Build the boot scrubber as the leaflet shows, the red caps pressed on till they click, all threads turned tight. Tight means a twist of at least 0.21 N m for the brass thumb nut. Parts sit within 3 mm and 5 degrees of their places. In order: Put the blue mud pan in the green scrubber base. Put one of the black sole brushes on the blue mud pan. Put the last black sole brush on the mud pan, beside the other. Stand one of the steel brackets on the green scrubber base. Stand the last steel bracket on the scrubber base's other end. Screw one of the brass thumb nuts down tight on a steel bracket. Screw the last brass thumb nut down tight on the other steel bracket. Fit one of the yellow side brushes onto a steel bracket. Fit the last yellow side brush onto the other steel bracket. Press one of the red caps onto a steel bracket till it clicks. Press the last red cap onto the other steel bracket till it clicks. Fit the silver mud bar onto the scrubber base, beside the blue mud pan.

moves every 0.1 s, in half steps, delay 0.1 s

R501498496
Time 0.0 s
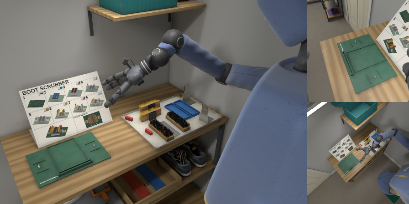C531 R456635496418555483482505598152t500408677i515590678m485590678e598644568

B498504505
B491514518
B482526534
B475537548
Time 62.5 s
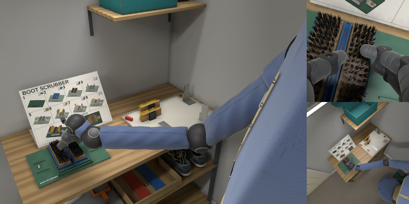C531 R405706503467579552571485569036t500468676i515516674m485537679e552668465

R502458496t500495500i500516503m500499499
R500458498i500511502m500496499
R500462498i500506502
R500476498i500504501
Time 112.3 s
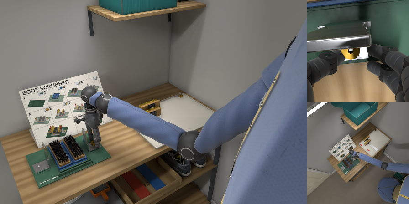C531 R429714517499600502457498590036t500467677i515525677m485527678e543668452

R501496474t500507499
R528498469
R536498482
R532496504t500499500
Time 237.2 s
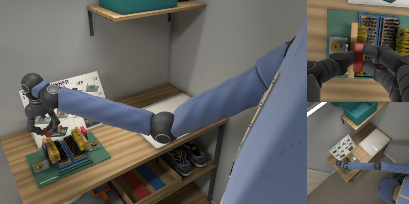C531 R384677482493598518582496557008t500485675i515516677m485516677e512644449

R491536489
R500522498
hold
hold
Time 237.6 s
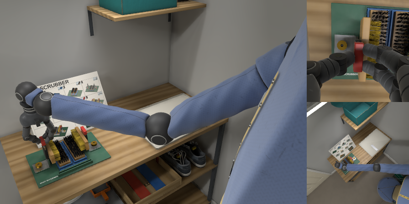C531 R382684480494598517583496556008t500485675i515516677m485516677e512645447

R501496496
hold
R501502496502502498500
R500506498504502499500t500530484i500474487m500473487
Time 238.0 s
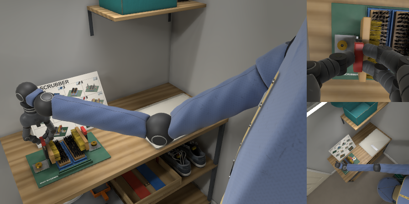C531 R382684480494598517583495556008t500485675i515516677m485516677e512644447

R500506498
R500506498
R502506496
R502506496
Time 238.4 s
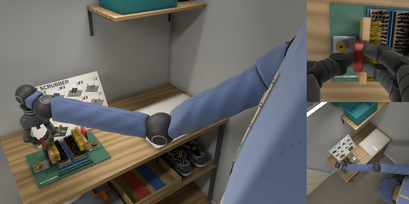C531 R382686480494598518583494555008t500485675i515516677m485515677e512645447

R501504496
R500506498
R500508498
R501508496
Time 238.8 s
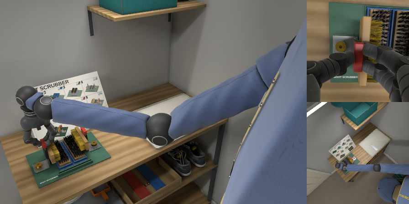C531 R382688480494598518583494556008t500485675i515516677m485515677e512645447

R501502496
hold
hold
hold
R501500496
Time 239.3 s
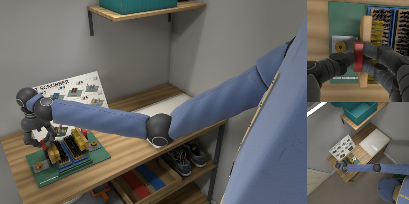C531 R382689480494598518583494556008t500485675i515516677m485516677e512645446

R501504496
R501506496
R500508498
R500512498
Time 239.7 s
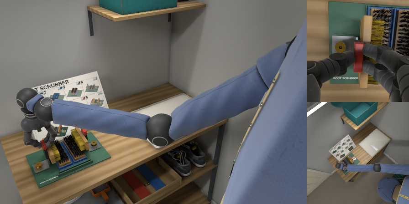C531 R382689480494598519583494556008t500485675i515516677m485516677e512645446

R501516496
hold
Rt500531482i500475489m500474488
hold
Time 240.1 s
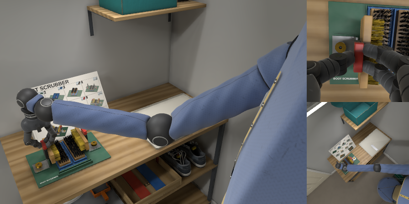C531 R382689480494598519583494556008t500485675i515516677m485516677e512645446

hold
R502518498
R502520498
R502522496
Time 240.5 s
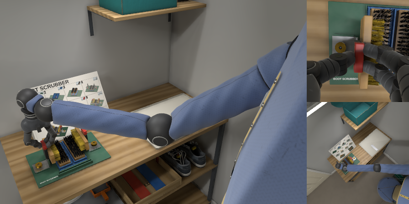C531 R382690480494598519583494556008t500486675i515516677m485516677e512645446

R502524496
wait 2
R502518496
R502512496
R502508496
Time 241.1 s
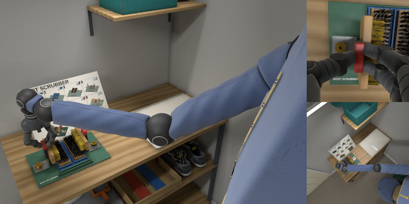C531 R382690480494598519583494556008t500486675i515516677m485516677e512645446

R502502496
R502496496
R502492496
R502492496
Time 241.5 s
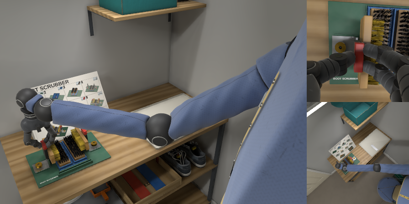C531 R382689480495598519583494556008t500486675i515516677m485516677e512645446

hold
hold
R501492496t500516493i500487495m500486495
Rt500501500i500499500m500499500
Rt500499500i500501500m500501500
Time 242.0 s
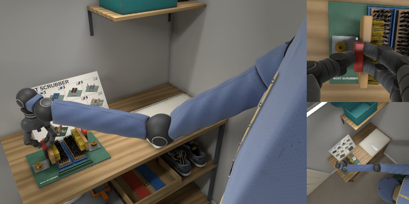C531 R382689480494598519583494556010t500485676i515517678m485517678e512645446

Rt500498500i500502500m500502500
Rt500498499i500503499m500503499
Rt500498499
R500494498
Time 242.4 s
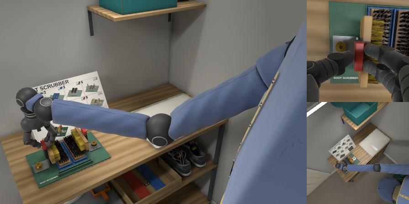C531 R382689480494598518583494556016t500482675i515520677m485520677e512645446

R500490498t500498500i500501500m500501500
R500482498t500497501i500501501
R502476498t500496501m500501501
R502474496t500497501
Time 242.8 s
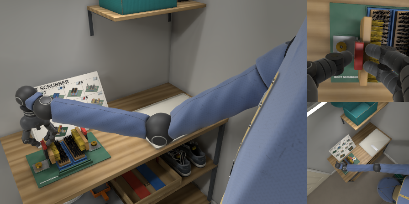C531 R382686480494598519583495556020t500479676i515522678m485521677e512644447

R501476496t500498501
R500484498
hold
hold
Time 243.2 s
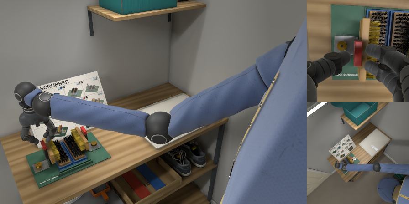C531 R382683480494598518583494556022t500477677i515522678m485522678e511644448

hold
Rt500496501i500504501m500504501
Rt500480506i500520505m500520505
Rt500456506i500539505m500541505
Rt500445501i500557501m500558500
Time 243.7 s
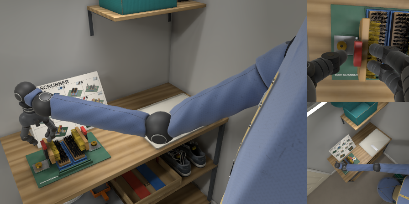C531 R382683480494598518583494556061t500457683i515540683m485541683e511644448

Rt500454495i500550495m500545496
Rm500530494
Rt500485495
hold
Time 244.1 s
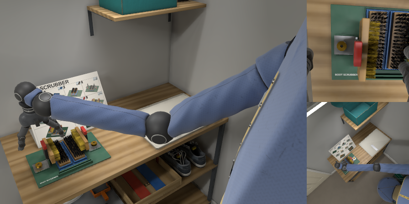C531 R382683480494598518583494556152t500411678i515589679m485588679e511644448

hold
Rt500500499i500501500
Rt500501500
hold
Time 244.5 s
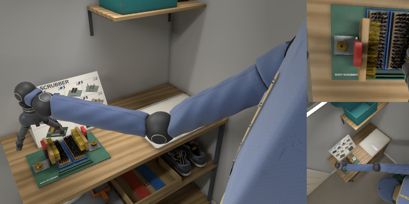C531 R382683480494598518583494556152t500408676i515591678m485590678e511644448

Rt500504500i500497500m500498499e486484498
R506476499500498500500t500512500i500489500m500490500
R512450502502492498500t500512500i500488500m500489500
R531452512502482498500t500511500i500489500m500489500
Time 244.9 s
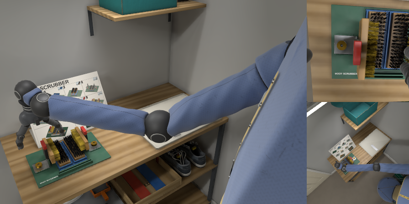C531 R383678480494598519581494558140t500418677i515580679m485581679e511642450

R552474523502470496500t500508500i500489500m500489500
R563498528502464496500t500506500i500489500m500489500
R565506528502462496500t500505500i500489500m500489500
R563512528505462495500t500506500i500489500m500489500
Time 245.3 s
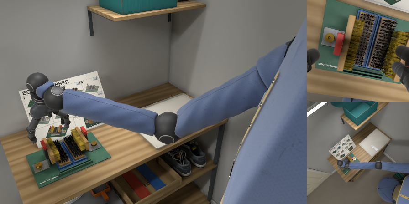C531 R395676486491598519565491576118t500427677i515567678m485568678e522652455

R561512526505462495500t500507500i500489500m500489500
R563512526504462497500t500508500i500489500m500489500
R563510528504462497500t500508500i500489500m500489500
R563510528504464497500t500509500i500489499m500489499
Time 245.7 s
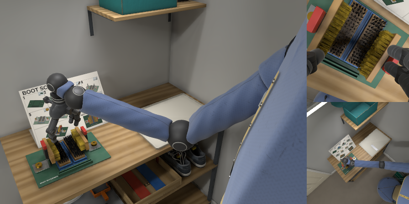C531 R408679493488597520540487591096t500436677i515554678m485554678e535661457

R563510528504464497500t500509500i500489494m500488494
R563510526504462499500t500509500i500488489m500488489
R563510526504462499500t500509500i500488484m500488484
R563512528506462499500t500509498i500496493m500496493
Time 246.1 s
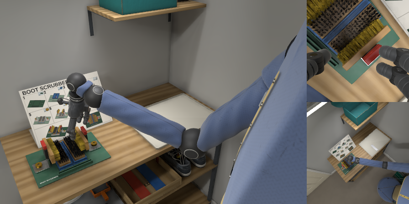C531 R422681499483597518513484598068t500447677i515538667m485538667e547670454

R561512528506464499500t500512491i500497493m500497493
R563512528504464499500t500512485
R563510526504462499500t500511487i500499499m500500499
R563510526504462499500t500512497i500493497m500493497
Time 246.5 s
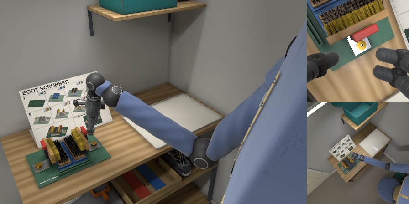C531 R435684506478596516485480597050t500462663i515535661m485535661e557677446

R561512526504462499500t500499501i500500499m500500499
R561512528504462499500t500499496
R561512528502464498500i500503500m500503500
R561512528502464498500
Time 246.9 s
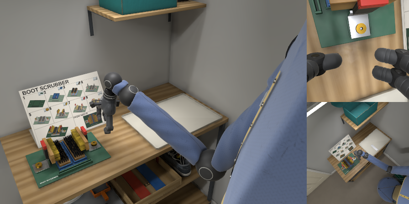C531 R449687512474596512458478588047t500464660i515534660m485534660e560682435

R561512528502462496500
R563512528502462496500
R561512528502462496500
R559514528503462494500
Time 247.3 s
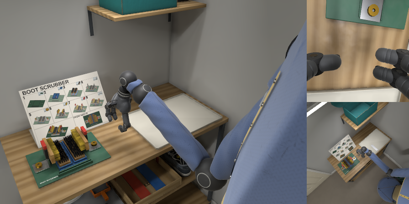C531 R462691519473596505435478572048t500464659i515534660m485535660e557682426

R559514528503462492500
R557514527501464492500e499498510
R557514527501464492500e502500516
R559514528503464492500
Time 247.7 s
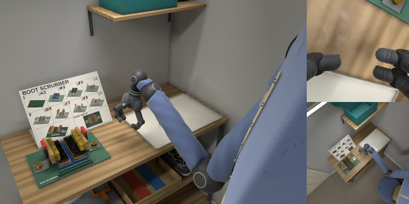C531 R475695525477597499416481551048t500464659i515535660m485535660e556681425

R559516528503462492500
R559516526503462490500
R557514525503462490500
R557514527505464493500
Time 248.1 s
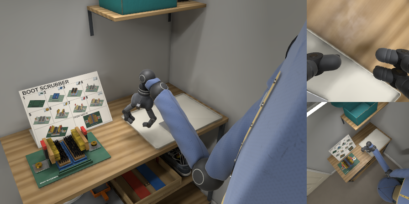C531 R487699531483598495404485524048t500464659i515535660m485535660e555681427

R559516528505464493500e523506527
R559516526505464493500e548514536
R559514526505462493500e561518540
R559516526505462495500e554514533
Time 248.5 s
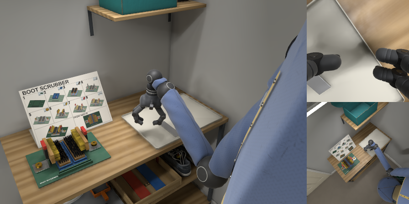C531 R500703537489599495401489497048t500464659i515535660m485535660e564683433

R559516528507462495500
R557516525507462495500
R558516523507464495500
R557516525506464497500
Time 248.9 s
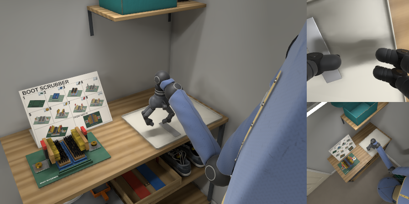C531 R513707544494600497405493469048t500464659i515535660m485535660e570685435

R557516525508464497500
R552516523506468497500
R544516518504472497500
R534520514502480496500
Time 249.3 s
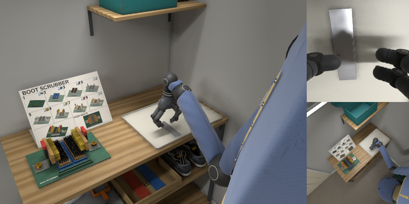C531 R524711549496600500416497446048t500464659i515535660m485535660e573686436

R523526509501486496500
R512518503498492498500
R504506499
hold
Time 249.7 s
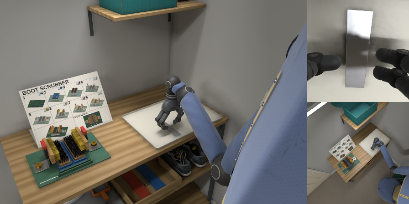C531 R527716551498600499420498440048t500464659i515535660m485535660e575686437

hold
R502510500
R502522502
R502526500
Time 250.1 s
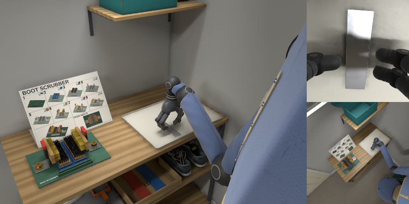C531 R527718551498600499420498441048t500464659i515535660m485535660e576687437

R500520498
R500510498
R500504498
hold
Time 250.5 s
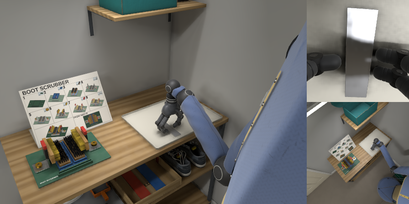C531 R527722551498600499420498441048t500464659i515535660m485535660e578687437

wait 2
Rt500504500i500496500m500496500
Ri500495500m500495500
Ri500495500m500495500
Rt500506500i500495500m500495500
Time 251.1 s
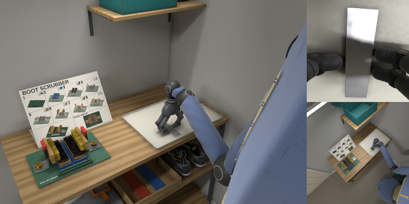C531 R527722551498600499420498441041t500467658i515531660m485531660e578687437

Ri500495500m500495500
Ri500495500m500495500
Rt500498500i500499500m500499500
Rt500501499i500498499m500498499
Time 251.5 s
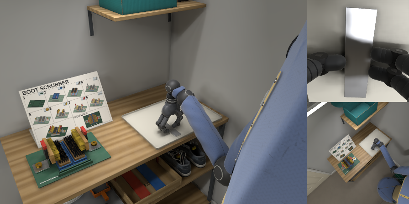C531 R527722551498600499420498441034t500470659i515527660m485527660e578687437

hold
Rt500504499i500498499m500498499
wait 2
R501496496i500497500m500498500
hold
R500494498
R500492498
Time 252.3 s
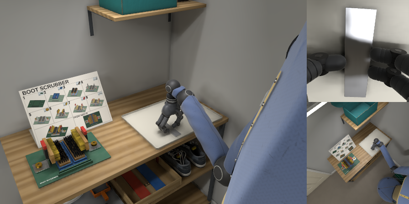C531 R527721551498600499420498441032t500471659i515526660m485526660e578687437

R500492498t500504499i500497499m500497499
R500490498
R500484498t500505498i500496498m500496499
R499476496t500506497i500495498m500495498
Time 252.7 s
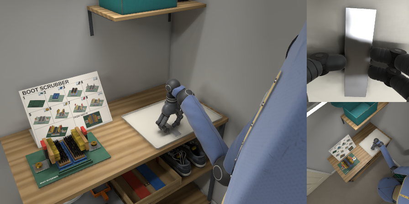C531 R527720551498600499420498441032t500472659i515526660m485526660e577687437

R497458496506500503500
R491438493511498505500t500507497i500494498m500494498
R470428480515490508500
R445428469517480508500
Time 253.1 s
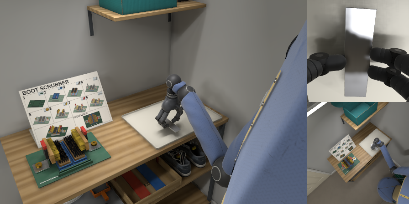C531 R524709550494600506422499438032t500472659i515526660m485526660e574687434

R426442460517474506500t500508496i500493497m500493497
R417458455514472504500
R411466453511470505500t500510496i500492497m500492497
R409464452511468505500
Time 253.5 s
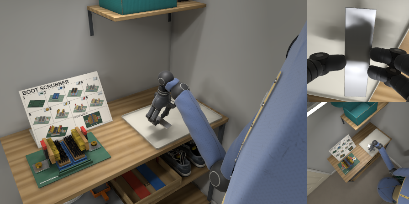C531 R507699541488598515436504424032t500472659i515526661m485526660e571687429

R409466452509468505500
R407468452507468507500
R407472452505466507500
R408474450503466504500
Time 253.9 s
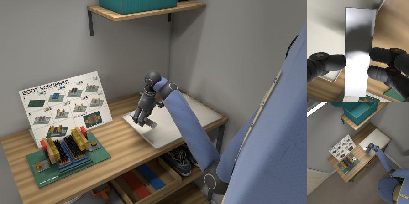C531 R486693532480596518456507410032t500472659i515526661m485526660e564684425

R409476452502466500500e460484499
R407476454500466500500e459482507
R407480452498466498500e458480511
R405480452497466496500e448474510
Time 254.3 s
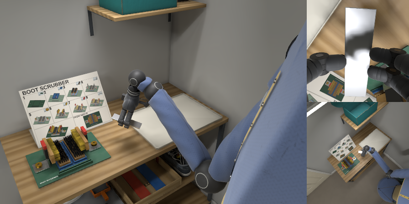C531 R466689522478597512480508402032t500472659i515526661m485526660e555681425

R407484452497466494500e446472515
R405484452495466493500e445470519
R407486452495466491500
R407486454497464490500
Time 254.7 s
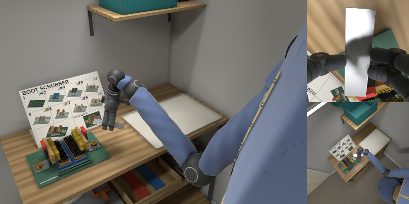C531 R445686512482598504506505400032t500472659i515526661m485526660e543674429

R407486452498464488500
R407486452497466490500
R407486452499466490500
R409488454499466490500
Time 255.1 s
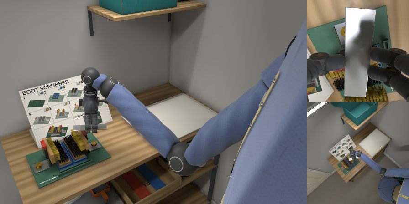C531 R425685502491600499532502405032t500472660i515526661m485526660e529664433

R411490454499466490500
R415494455501468490500
R428510461503474492500
R447526471503480494500
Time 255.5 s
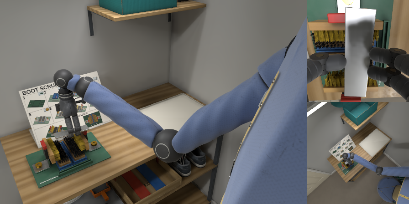C531 R407685493500600498553499415032t500472660i515526661m485526660e517653438

R474538485500488498500
R493536493
R502522496
hold
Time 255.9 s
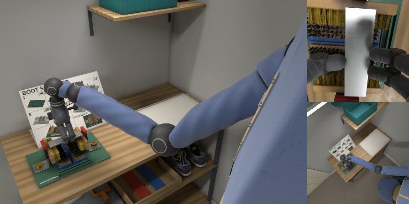C531 R404692491501600499558498418032t500472660i515526661m485526660e517652440

R500498498
hold
hold
R502504498t500510494
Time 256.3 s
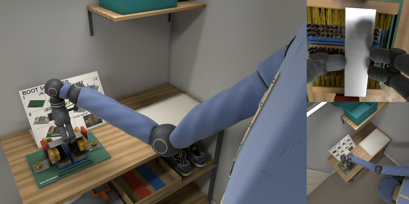C531 R403693491501600498558498418032t500472660i515526661m485526660e517652440

R502510498500502502500
R500512498
R500508498
hold
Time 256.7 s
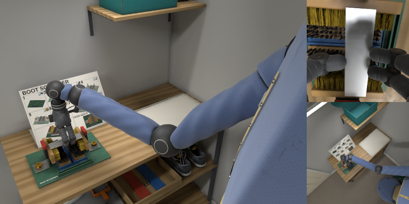C531 R403695491500600498557498418032t500472659i515526661m485526661e518653441

R502502496
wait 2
R500502498t500505498i500496499m500496499
Rt500500501i500499500m500499500
R499508496498500498500t500498500i500501500m500502500
R499516496497498496500t500497500i500503500m500503500
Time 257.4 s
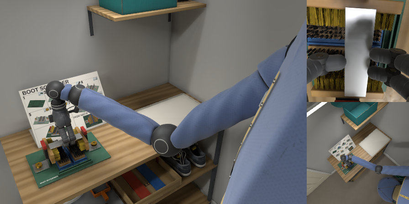C531 R403695491501600498557498418032t500471659i515526660m485526660e517652441

R499522496t500496500i500505500m500505500
R500524498t500493501i500508500m500508500
R502522498t500494501i500507500m500507500
R502520498500500500500t500497500i500504500m500504500
